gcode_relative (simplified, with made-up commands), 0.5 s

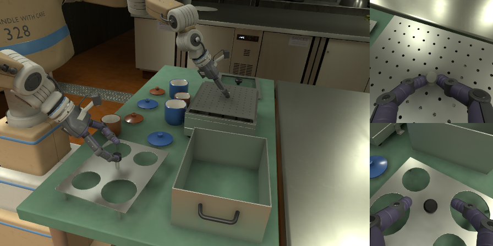R 422 -168 905, 63 29 -72, 41 -91 0, 58, tips 0 -37 146, 0 37 147. L 656 241 931, 56 25 -79, 41 -91 0, 10, tips 0 14 145, 0 -13 145. Base. Camera 731 -722 1343, -19 85 -50, 97 25 6

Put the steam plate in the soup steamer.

T2 G91 G1 X-3.1 Y1.0 Z-15.0 A0.6 B-1.2 C-0.5 S0.0
